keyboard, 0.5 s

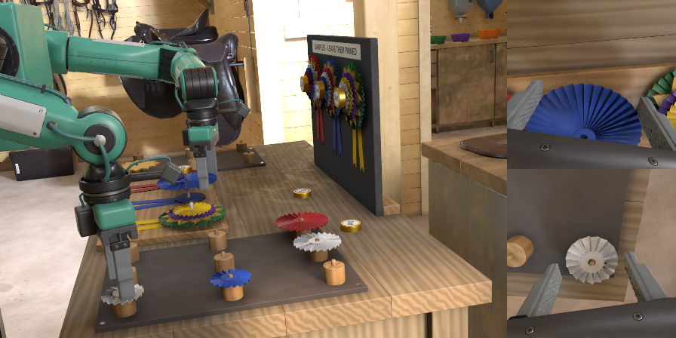R -217 342 781, 0 100 0, 40 -1 -92, 70. L -128 337 1289, 0 100 0, -10 0 -100, 104. Base. Camera 1281, -2 24 97, 100 8 0

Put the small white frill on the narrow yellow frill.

R> f14 s1 L> f11 x7
